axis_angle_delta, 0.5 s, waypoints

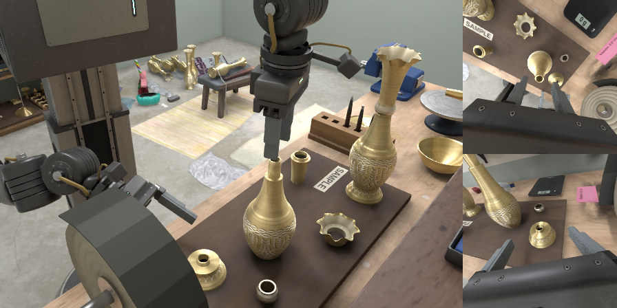R 519 -48 81, 73 52 -45, 58 -82 0, 110. L 577 112 253, -1 0 -100, 53 -85 0, 48. Camera 984 -256 596, -68 47 -56, 56 83 2

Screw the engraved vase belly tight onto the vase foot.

right position: 4.1 3.0 -4.8; rotation: -0.35 -0.66 -0.67 0.2
left position: -0.1 -0.1 -5.1; rotation: -0.54 -0.82 -0.17 0.2
